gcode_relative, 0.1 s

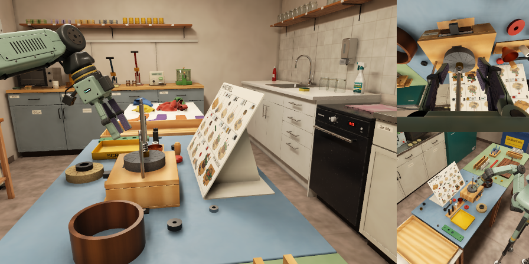R 643 62 169, 44 3 -90, -5 100 1, 61. Base. Camera 882 -630 337, -4 97 -25, 100 3 -1

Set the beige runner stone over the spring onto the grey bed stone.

G91 G1 X-15.2 Y8.9 Z-7.5 A-0.1 B0.8 C-5.7 S67.8
